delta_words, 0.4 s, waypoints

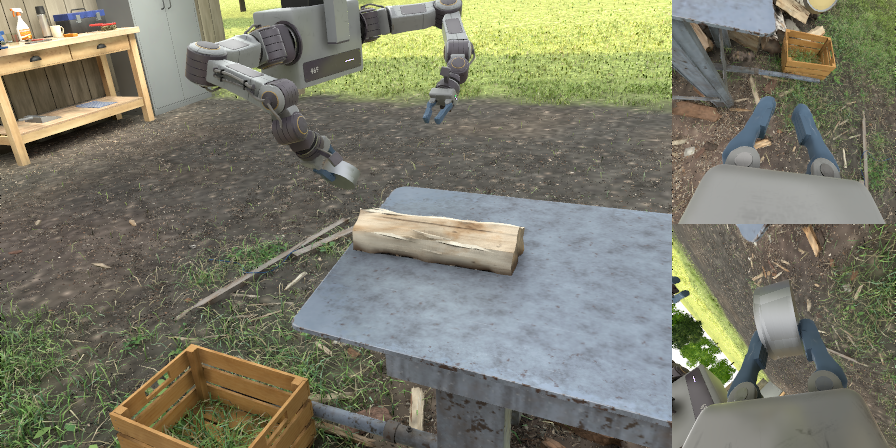R -49 415 1233, 44 72 54, -42 69 -58, 32. L 233 387 1499, -51 57 -64, -78 0 63, 20. Base. Camera 1137, -4 42 91, 100 10 0

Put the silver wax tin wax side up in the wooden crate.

R left 149 down 55 near 39 tipnear 12 ccw 2 tipleft 9 close 32 L right 0 B500500500
